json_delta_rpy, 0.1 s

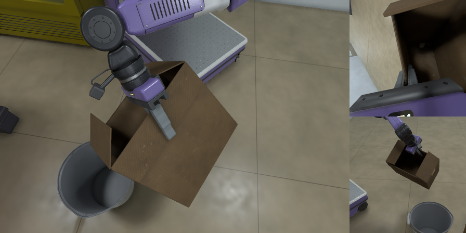R 634 -602 584, 64 2 -77, -77 -6 -64, 6. Camera 785 -725 1047, -33 32 -89, 67 75 2

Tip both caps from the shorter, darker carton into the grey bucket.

{"arm": {"position": {"x": -3.7, "y": -8.1, "z": 8.8}, "rotation": {"roll": -0.2, "pitch": -2.6, "yaw": -2.6}, "grip": 0.00}}
